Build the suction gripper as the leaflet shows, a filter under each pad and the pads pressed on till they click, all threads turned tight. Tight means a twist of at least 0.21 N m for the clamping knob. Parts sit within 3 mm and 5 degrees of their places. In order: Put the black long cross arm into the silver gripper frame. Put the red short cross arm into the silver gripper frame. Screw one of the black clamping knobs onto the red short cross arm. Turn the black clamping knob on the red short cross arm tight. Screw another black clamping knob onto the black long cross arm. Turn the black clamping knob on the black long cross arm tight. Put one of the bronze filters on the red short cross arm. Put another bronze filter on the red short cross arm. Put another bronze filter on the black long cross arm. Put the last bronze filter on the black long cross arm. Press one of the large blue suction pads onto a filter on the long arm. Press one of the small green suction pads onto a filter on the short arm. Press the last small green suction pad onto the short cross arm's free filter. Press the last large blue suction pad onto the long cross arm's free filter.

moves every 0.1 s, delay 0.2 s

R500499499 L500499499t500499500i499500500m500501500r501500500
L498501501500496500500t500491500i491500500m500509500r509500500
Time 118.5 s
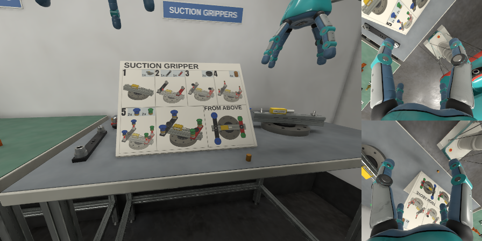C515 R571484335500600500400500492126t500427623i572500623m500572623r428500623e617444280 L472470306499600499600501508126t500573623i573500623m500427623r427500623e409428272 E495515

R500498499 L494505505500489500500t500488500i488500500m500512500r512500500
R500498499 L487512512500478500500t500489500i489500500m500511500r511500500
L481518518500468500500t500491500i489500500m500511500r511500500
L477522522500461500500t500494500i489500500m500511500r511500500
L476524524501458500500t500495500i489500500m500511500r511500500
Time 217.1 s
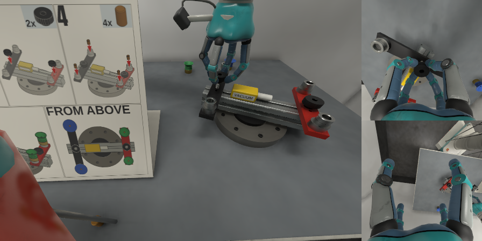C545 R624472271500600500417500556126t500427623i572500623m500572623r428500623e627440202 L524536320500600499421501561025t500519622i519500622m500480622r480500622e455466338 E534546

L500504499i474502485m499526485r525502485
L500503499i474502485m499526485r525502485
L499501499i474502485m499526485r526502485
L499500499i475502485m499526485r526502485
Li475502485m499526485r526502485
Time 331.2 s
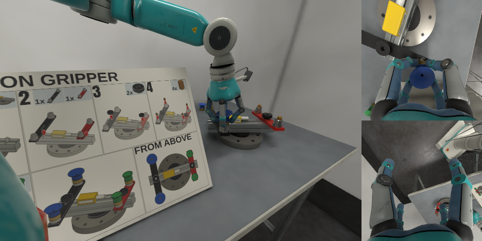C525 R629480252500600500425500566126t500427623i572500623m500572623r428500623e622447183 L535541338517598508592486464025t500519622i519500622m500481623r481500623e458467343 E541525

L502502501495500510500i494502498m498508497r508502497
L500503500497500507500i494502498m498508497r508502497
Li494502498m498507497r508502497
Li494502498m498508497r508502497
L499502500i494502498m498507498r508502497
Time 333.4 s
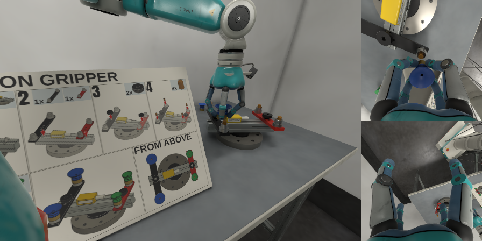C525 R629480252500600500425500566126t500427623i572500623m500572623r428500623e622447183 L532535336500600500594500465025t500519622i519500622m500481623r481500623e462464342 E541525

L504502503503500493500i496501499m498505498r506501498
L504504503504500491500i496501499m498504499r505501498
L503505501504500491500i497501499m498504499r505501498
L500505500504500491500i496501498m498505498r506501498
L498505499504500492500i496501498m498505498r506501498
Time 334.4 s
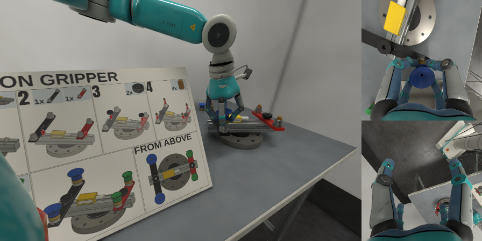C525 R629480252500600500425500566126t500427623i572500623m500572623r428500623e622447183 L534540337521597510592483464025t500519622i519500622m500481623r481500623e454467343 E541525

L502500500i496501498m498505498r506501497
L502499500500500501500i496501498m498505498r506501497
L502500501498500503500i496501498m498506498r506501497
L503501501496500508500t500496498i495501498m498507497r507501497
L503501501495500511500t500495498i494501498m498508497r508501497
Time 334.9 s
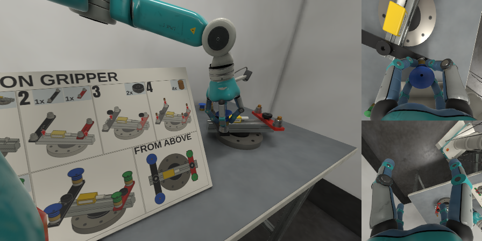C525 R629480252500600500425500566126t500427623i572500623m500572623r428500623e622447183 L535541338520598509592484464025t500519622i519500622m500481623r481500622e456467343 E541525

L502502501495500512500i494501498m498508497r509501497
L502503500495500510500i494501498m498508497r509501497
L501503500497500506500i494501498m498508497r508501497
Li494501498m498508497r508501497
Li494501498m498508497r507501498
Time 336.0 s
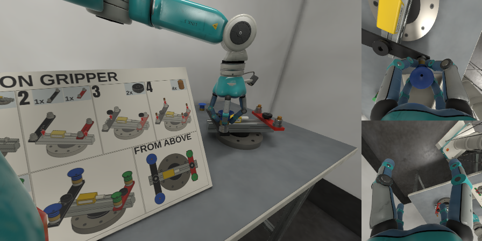C525 R629480252500600500425500566126t500427623i572500623m500572623r428500623e622447183 L535540338502600501594499465023t500518622i518500622m500481622r482500622e464467341 E541525

L492489495i497501499m498505499e494493501
L490494494500500501500i497501499m497505498r505501498e494495501
L493497496i497501499m497505498r505501498
Li497501499m497505498
Li497501499m497505498r505501498
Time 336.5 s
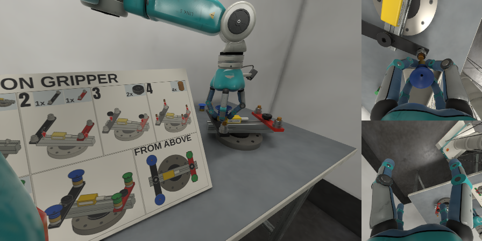C525 R629480252500600500425500567126t500427623i572500623m500572623r428500623e622448182 L532536336500600501594500465024t500519622i519500622m500481623r481500623e462464342 E541525

Li497501499m497505498r505501498
Li497501499m497505498r505501498
L499498499m497505498r505501498
Lm497505498r505501498
Lm497505498
L500499500i497501499m498505498r503501499
L505501502t500498499i498501499m498504498
L509503504500500499500t500499499i498501499m498503498
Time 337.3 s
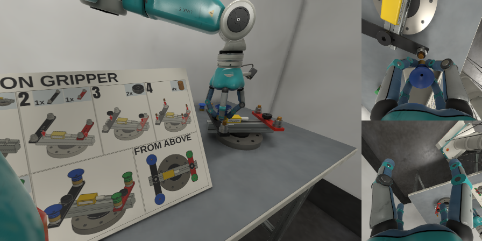C525 R629480252500600500425500566126t500427623i572500623m500572623r428500623e622448183 L532536337500600501594500465025t500519622i519500622m500481623r481500623e462463342 E541525

L507505504i498501499m498503498
L504507502i498501499m498503499
L501507501i498501499m498503499
L500506500i498501499m498503499
L499503499i498501499m498504498
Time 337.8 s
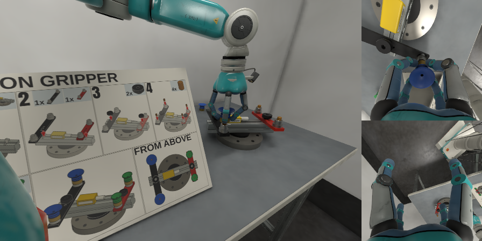C525 R629480252500600500425500566126t500427623i572500623m500572623r428500623e622448183 L535540338501600500594499465026t500520622i519500622m500480623r481500623e465466341 E541525

L499500499i498501499m498504498
Li498501499m498504498
Li498501499m498504499
Lm498504499
Lm498503499
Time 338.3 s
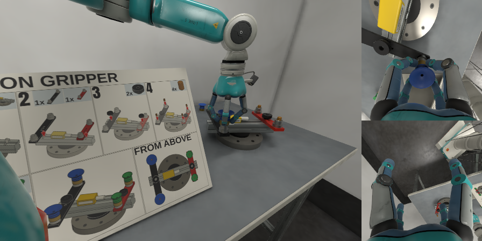C525 R629480252500600500425500566126t500427623i572500623m500572623r428500623e622448183 L535541338501600500594499465026t500520622i519500622m500480622r481500623e465467341 E541525

Li498501500m498504499r504500498
Li498501500m498504499
Lt500499500i498501500m498503499r503500499
L500499499i499501499m499503499r502500499
L500499499499500500500m499502499r501500499
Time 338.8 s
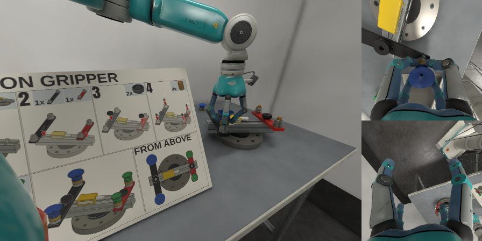C525 R629480252500600500425500566126t500427623i572500623m500572623r428500623e622448183 L535541338501600500594499465026t500520622i520500622m500480623r481500623e465467341 E541525

Lt500499500i500501500m499502499
L499499500m499502499
Lm499502499
Lt500500499m499501500
L499499499t500500499m499501500r501500500
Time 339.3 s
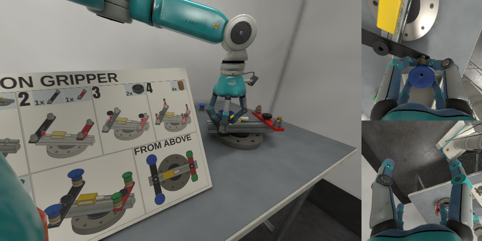C525 R629480252500600500425500566126t500427623i572500623m500572623r428500623e622448183 L535541338501600499594499465027t500520623i521500623m500480623r480500623e465467341 E541525

Lm499501500
L500500499t500500501m500502499
L500500499
L499500499
L499500499
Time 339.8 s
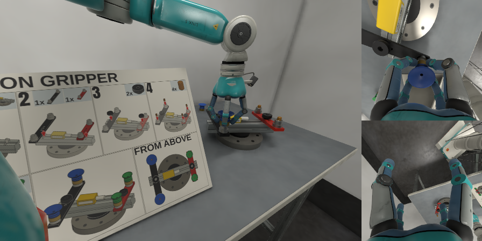C525 R629480252500600500425500566126t500427623i572500623m500572623r428500623e622448183 L536542338501600499594499465027t500521623i521500623m500480623r480500623e465468341 E541525

L499501499
hold
L499500499
L500500499
Lt500499499
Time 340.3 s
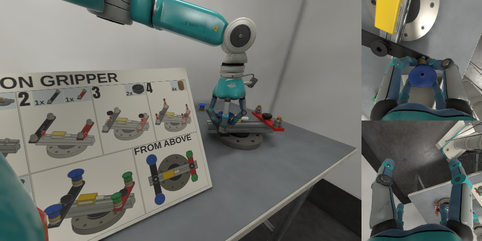C525 R629480252500600500425500566126t500427623i572500623m500572623r428500623e622448183 L535543338501600499594499465028t500521623i521500623m500480623r480500623e465468341 E541525

L499499500
hold
hold
L500500499t500498500i497500499m500504499r504500499
L500503499t500492497i488500495m500512495r513500495
L499504499t500485493i479500489m500522489r522500488
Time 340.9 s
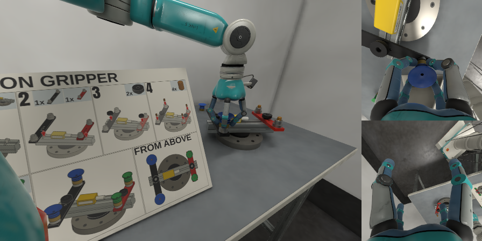C525 R629480252500600500425500566126t500427623i572500623m500572623r428500623e622448183 L535543338501600499594499465028t500521623i521500623m500480623r480500623e465468341 E541525

L499503499t500482490i474500485m500527484r526500484
L499503499m500526484
L499504500
L499506500t500481489i472500482m500529481r528500482
L499508500t500479487i469500479m500531478r531500479
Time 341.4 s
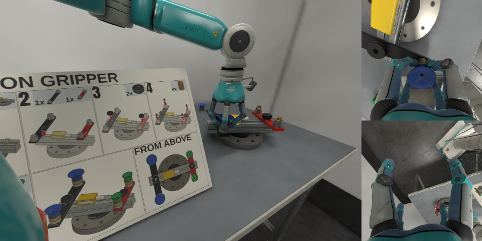C525 R629480252500600500425500566126t500427623i572500623m500572623r428500623e622448183 L536545338501600500594499465023t500519622i519500622m500482622r482500622e466470341 E541525

L499510500t500477485i467500476m500534475r533500476
L499512500
L499512500
L499510500i467500477r533500476
L499506500
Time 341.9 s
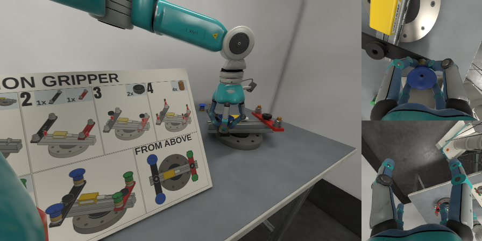C525 R629480252500600500425500566126t500427623i572500623m500572623r428500623e622448183 L536546339502600500594499465023t500518621i518500621m500482622r482500621e466470341 E541525

L499501499
L499498499
L499496499
L499495499
L499494499t500479488i469500480m500531479r530500479
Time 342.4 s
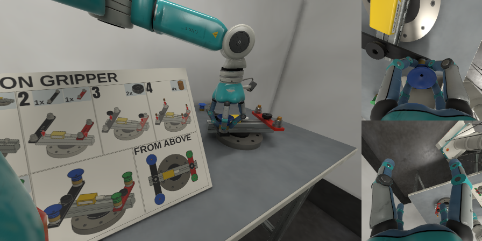C525 R629480252500600500425500567126t500427623i572500623m500572623r428500623e622448182 L535545338501600499594499465023t500518621i519500622m500482622r483500622e465470341 E541525

Lt500477486i467500476m500534475r533500476
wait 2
L500496499t500487494i481500490m500519490r519500490
Lt500501500i499500500m500501500r501500500
L499497499t500502500i501500500m500499500r499500500
Lt500503500i502500500m500498500r498500500
Lt500503499i503500499m500497499r497500499
Lt500508501i508500500m500490500r491500500
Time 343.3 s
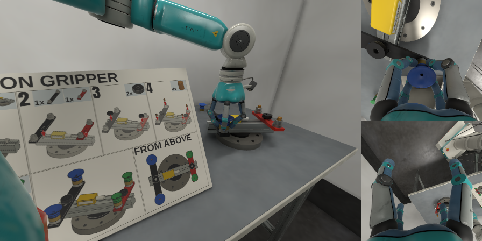C525 R629480252500600500425500566126t500427623i572500623m500572623r428500623e622448182 L535545338501600500594499465028t500521622i521500622m500480623r480500623e465469341 E541525

Lt500513501i515500500m500484500r484500500
Lt500512501i513500501r486500501
hold
Lt500504500m500496500
Lr498500500
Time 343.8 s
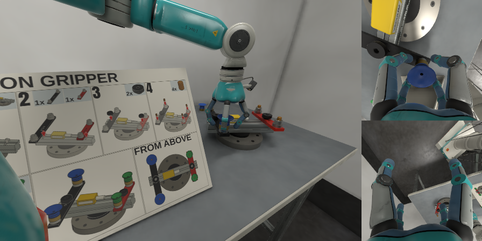C525 R629480252500600500425500567126t500427623i572500623m500572623r428500623e622448183 L535545338501600500594499465057t500535623i535500623m500465623r465500623e465469341 E541525

Li501500500
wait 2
L500486499
L499473500t500496500i497500500m500504500r504500500
L498460506i494500499m500506499r506500499
L495458513t500487497i481500495m500519495r519500495
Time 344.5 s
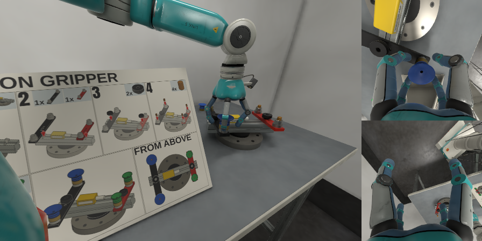C525 R629480252500600500425500566126t500427623i572500623m500572623r428500623e622448183 L535539338501600500594499465059t500536623i536500623m500464623r464500623e465467341 E541525

L491475529t500497500i496500500m500504500r504500500
L486500541500500501500t500501501i503500501m500497501r497500501
L480517545
L475523541
L464522532501500500500
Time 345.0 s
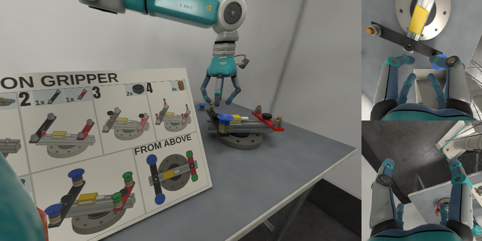C525 R629480252500600500425500566126t500427623i572500623m500572623r428500623e622448182 L530532355500600499594500465048t500531623i531500623m500470623r469500623e460464342 E541525

L455518523
L449514514e461498503
L447511506e456496500
L446508501e454495497
L444508498500500501500
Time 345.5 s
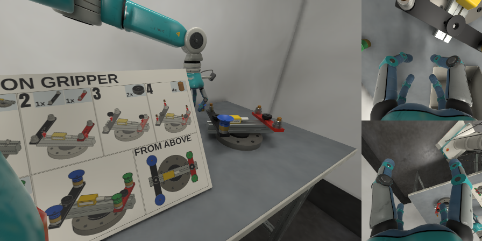C525 R629481252500600500425500566126t500427623i572500623m500572623r428500623e622448182 L507543366500600500594500465052t500532623i533500623m500467623r467500623e441467344 E541525

L445506498
L444507497
L445506497
L444506497
L446507498
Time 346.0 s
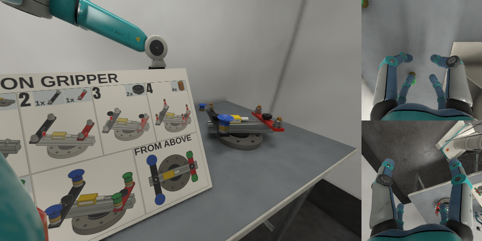C525 R629480252500600500425500566126t500427623i572500623m500572623r428500623e622448183 L477547366500600500594500465052t500532623i533500623m500467623r467500623e416463338 E541525

L450509498
L466513498
L482517499
L493512500
hold
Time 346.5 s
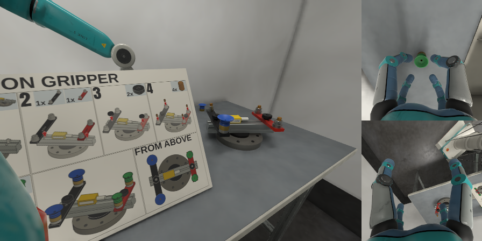C525 R629480252500600500425500566126t500427623i572500623m500572623r428500623e622448183 L456554365500600500594500465052t500532623i533500623m500467623r467500623e404462332 E541525

hold
hold
hold
hold
L500499499
L500500499
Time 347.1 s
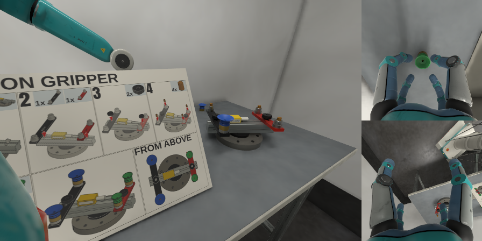C525 R629480252500600500425500566126t500427623i572500623m500572623r428500623e622448183 L455555365500600500594500465052t500532623i533500623m500467623r467500623e404462332 E541525

L500508498
L500517498
L500521499
L500521499
L500516500
L499511499
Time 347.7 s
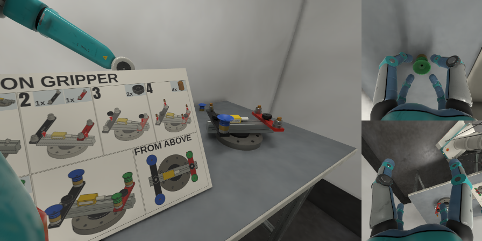C525 R629480252500600500425500566126t500427623i572500623m500572623r428500623e622448183 L455561365500600500594500465052t500532623i533500623m500467623r467500623e405465333 E541525

L499505500
hold
hold
Lt500495500i497500500m500503500r504500500
Lt500488500i489500500m500511500r512500500
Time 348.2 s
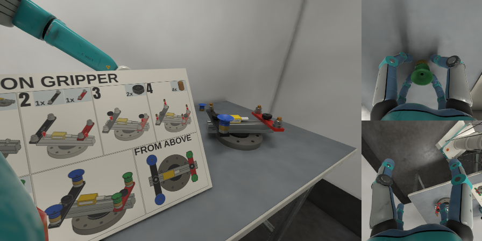C525 R629480252500600500425500566126t500427623i572500623m500572623r428500623e622448183 L455567365500600500594500465052t500532623i533500623m500467623r467500623e407468335 E541525

Lt500487500
Lt500488500i489500500m500511500r512500500
Lt500494500i490500500m500510500r505500500
Lt500500499i495500500m500505500r505500500
Lt500501499i495500500m500499500r500500499
Lt500495498i497500498m500505498r505500498
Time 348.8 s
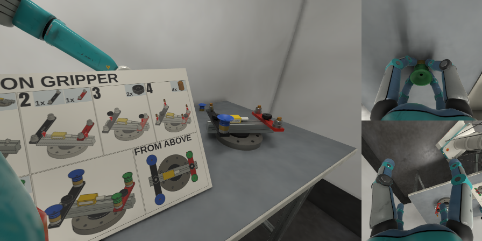C525 R629480252500600500425500566126t500427623i572500623m500572623r428500623e622448183 L455567365500600500594500465026t500519624i520500623m500479624r479500623e407468335 E541525

Lt500491497i491500496m500510496r510500496
hold
Lm500510496
hold
Li491500496m500510496
Lt500493497r510500496
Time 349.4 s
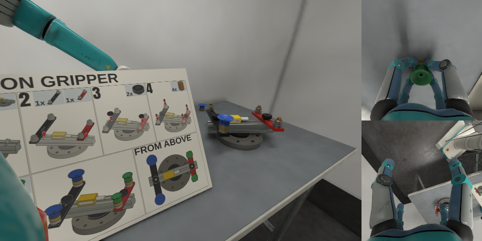C525 R629480252500600500425500566126t500427623i572500623m500572623r428500623e622448183 L455567365500600500594500465023t500517623i519500623m500480623r480500623e407468335 E541525

hold
L499497499
L500490499i491500496m500510496r511500495
L500479499
L499465499e492480493
L500453499
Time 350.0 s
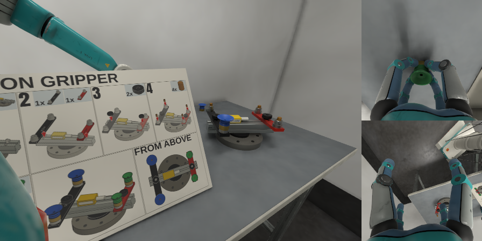C525 R629480252500600500425500566126t500427623i572500623m500572623r428500623e622448182 L455564365500600500594500465023t500516623i518500623m500481623r481500623e407468334 E541525

L500447499
L500445499
L499449499
L499455499
L500469499500500500500
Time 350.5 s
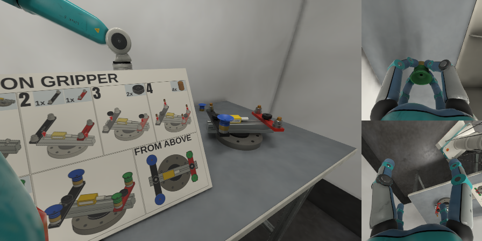C525 R629480252500600500425500566126t500427623i572500623m500572623r428500623e622448183 L455537365500600500594500465022t500516623i518500622m500481623r481500623e399455328 E541525

L500481499
L500490500
hold
hold
hold
